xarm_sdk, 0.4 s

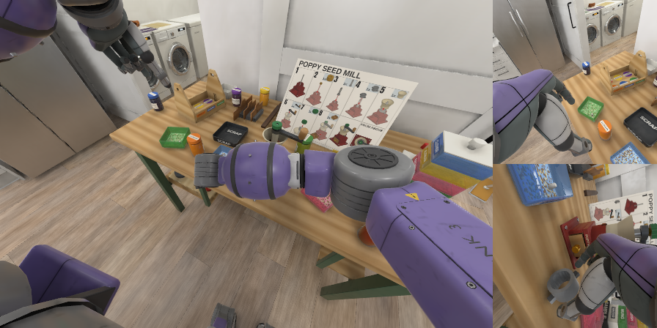R 439 73 48, 3 -61 -79, 100 6 -1, 47, tips 15 4 125, 15 89 126, 6 43 74, -10 41 66. L 428 329 358, 32 -13 -94, -36 -93 0, 44, tips 15 -6 124, 15 -87 125, 6 -44 74, -10 -40 66. Base. Head 18 49. Camera 138 24 502, 62 21 -76, 31 -95 0
right.set_servo_cartesian([439.2, 73.3, 48.0, -179.5, 37.6, 93.7])
right.set_gripper_position(420)
right.move_thumb(15.4, 3.9, 124.5)
right.move_index(15.1, 89.1, 125.7)
right.move_middle(6.4, 43.4, 74.3)
right.move_ring(-9.8, 40.6, 65.5)
left.set_servo_cartesian([427.8, 328.7, 357.5, 179.9, -20.4, -21.1])
left.set_gripper_position(393)
left.move_thumb(15.3, -6.1, 124.2)
left.move_index(15.1, -87.3, 125.4)
left.move_middle(6.1, -43.6, 74.0)
left.move_ring(-9.8, -40.4, 66.2)
base.move(0.0, 0.0, 0.0)
head.move(18.4, 49.4)

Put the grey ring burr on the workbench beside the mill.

right.set_servo_cartesian([438.5, 75.1, 47.3, -180.1, 42.8, 93.5])
right.move_thumb(15.9, 3.2, 124.5)
right.move_index(15.9, 88.5, 125.6)
right.move_middle(5.7, 43.9, 74.0)
right.move_ring(-9.9, 40.9, 65.2)
left.set_servo_cartesian([427.8, 328.7, 357.3, 179.9, -20.4, -21.1])
left.set_gripper_position(395)
left.move_thumb(15.3, -5.5, 124.5)
left.move_index(15.0, -87.5, 125.4)
left.move_middle(6.3, -43.1, 74.5)
left.move_ring(-10.6, -40.4, 65.8)
base.move(0.0, -0.1, 0.0)
